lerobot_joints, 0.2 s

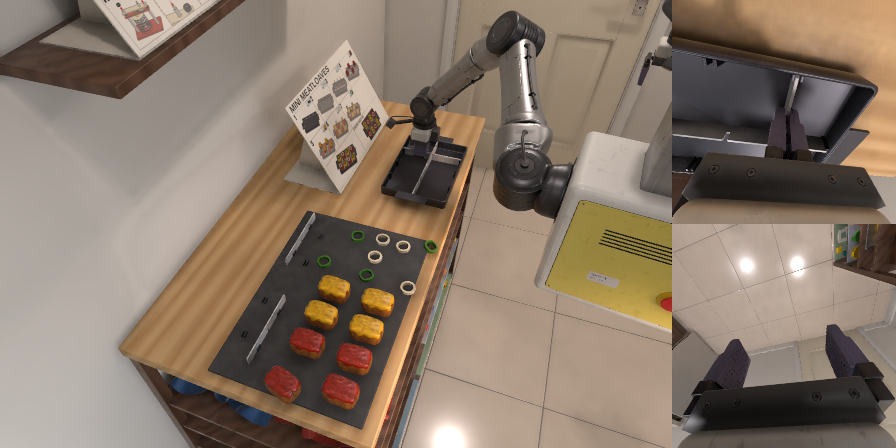R joints 104 8 -89 65 -79 98 -121, 598 5 300, 0 0 -100, 0 100 0, 94. L joints 113 16 138 95 61 38 8, 419 567 29, 0 0 -100, 100 8 0, 2. Torso joints 412. Base. Camera -783 178 992, 60 36 -72, 47 -88 -5
{"right_j1.pos": 103.9, "right_j2.pos": 7.7, "right_j3.pos": -89.1, "right_j4.pos": 65.3, "right_j5.pos": -78.5, "right_j6.pos": 98.2, "right_j7.pos": -121.4, "right_grip.pos": 100, "left_j1.pos": 112.9, "left_j2.pos": 15.6, "left_j3.pos": 137.9, "left_j4.pos": 95.1, "left_j5.pos": 60.6, "left_j6.pos": 38.3, "left_j7.pos": 8.4, "left_grip.pos": 3, "t1.pos": 411.9, "forward.pos": 0.0, "left.pos": 0.0, "turn_left.pos": 0.0}

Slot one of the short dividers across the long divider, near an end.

{"right_j1.pos": 103.9, "right_j2.pos": 7.7, "right_j3.pos": -89.1, "right_j4.pos": 65.4, "right_j5.pos": -78.5, "right_j6.pos": 98.2, "right_j7.pos": -121.4, "right_grip.pos": 100, "left_j1.pos": 112.9, "left_j2.pos": 15.6, "left_j3.pos": 137.8, "left_j4.pos": 95.1, "left_j5.pos": 60.6, "left_j6.pos": 38.3, "left_j7.pos": 8.5, "left_grip.pos": 17, "t1.pos": 411.9, "forward.pos": -0.1, "left.pos": -0.1, "turn_left.pos": 0.0}
